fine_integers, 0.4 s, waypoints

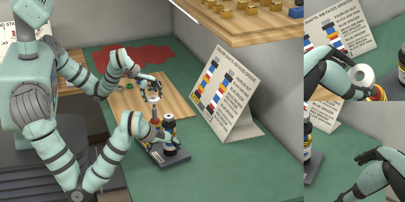R 441 -221 967, 0 35 -94, 100 0 0, 81, tips 13 -10 103, 18 89 104, 3 90 105. L 453 65 1010, 9 -36 -93, -96 -26 0, 31, tips 13 -10 105, 13 -70 105, 5 -38 52. Base. Camera 293 -1304 1765, 10 87 -49, 99 -15 -6
44053,-22135,96656,-20343,-20244,-3606,8060,1264,-1034,10330,1782,8898,10428,341,8962,10528,45291,6531,100952,22871,-17467,4342,3148,1270,-966,10467,1287,-6966,10545,506,-3782,5244,0,0,0

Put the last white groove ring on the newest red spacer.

44016,-22096,96679,-20345,-20251,-3600,8060,1258,-1031,10331,1784,8896,10429,337,8961,10529,45440,5879,96499,22853,-17459,4390,1628,1386,-2713,10259,1410,-5279,10353,505,-3733,5311,-4,-3,-3
